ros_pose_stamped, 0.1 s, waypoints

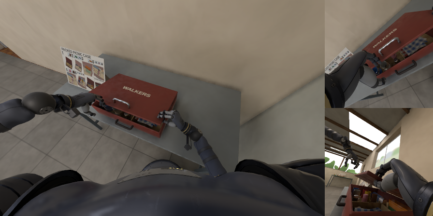R 392 -5 189, 35 90 -24, 35 12 93, 9, tips 15 33 124, 24 57 125, 7 57 125, -10 43 56, -22 42 51. L 427 316 248, 2 -1 -100, -90 44 -3, 46, tips 15 -16 124, 24 -78 125, 6 -78 125, -10 -40 66, -21 -39 60. Base. Head -3 58. Camera 119 -2 727, 53 -3 -85, -5 -100 0
right_pose: {position: {x: 0.3922, y: -0.0048, z: 0.1886}, orientation: {x: 0.253, y: 0.747, z: 0.615, w: 0.026}}
right_gripper: {position: 0.0087}
right_thumb: {thumb_x: 0.0150, thumb_y: 0.0335, thumb_z: 0.1243}
right_index: {index_x: 0.0238, index_y: 0.0569, index_z: 0.1250}
right_middle: {middle_x: 0.0068, middle_y: 0.0573, middle_z: 0.1249}
right_ring: {ring_x: -0.0099, ring_y: 0.0430, ring_z: 0.0557}
right_little: {little_x: -0.0220, little_y: 0.0420, little_z: 0.0508}
left_pose: {position: {x: 0.4269, y: 0.3159, z: 0.2482}, orientation: {x: -0.529, y: 0.849, z: -0.011, w: 0.007}}
left_gripper: {position: 0.0463}
left_thumb: {thumb_x: 0.0151, thumb_y: -0.0163, thumb_z: 0.1241}
left_index: {index_x: 0.0239, index_y: -0.0775, index_z: 0.1254}
left_middle: {middle_x: 0.0065, middle_y: -0.0776, middle_z: 0.1251}
left_ring: {ring_x: -0.0098, ring_y: -0.0402, ring_z: 0.0661}
left_little: {little_x: -0.0214, little_y: -0.0391, little_z: 0.0596}
base: {forward: 0.0000, left: 0.0000, turn_left: 0.000}
head: {pan: -0.053, tilt: 1.013}

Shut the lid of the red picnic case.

right_pose: {position: {x: 0.3932, y: -0.0069, z: 0.1897}, orientation: {x: 0.252, y: 0.747, z: 0.615, w: 0.024}}
right_gripper: {position: 0.0000}
right_thumb: {thumb_x: 0.0161, thumb_y: 0.0452, thumb_z: 0.1209}
right_index: {index_x: 0.0228, index_y: 0.0520, index_z: 0.1230}
right_middle: {middle_x: 0.0064, middle_y: 0.0534, middle_z: 0.1233}
right_ring: {ring_x: -0.0100, ring_y: 0.0433, ring_z: 0.0556}
right_little: {little_x: -0.0215, little_y: 0.0416, little_z: 0.0511}
left_pose: {position: {x: 0.4319, y: 0.3108, z: 0.2589}, orientation: {x: -0.528, y: 0.849, z: -0.023, w: 0.012}}
left_gripper: {position: 0.0462}
left_thumb: {thumb_x: 0.0152, thumb_y: -0.0162, thumb_z: 0.1242}
left_index: {index_x: 0.0238, index_y: -0.0772, index_z: 0.1253}
left_middle: {middle_x: 0.0064, middle_y: -0.0777, middle_z: 0.1251}
left_ring: {ring_x: -0.0098, ring_y: -0.0402, ring_z: 0.0656}
left_little: {little_x: -0.0207, little_y: -0.0394, little_z: 0.0589}
base: {forward: -0.0001, left: 0.0000, turn_left: 0.000}
head: {pan: -0.053, tilt: 1.011}
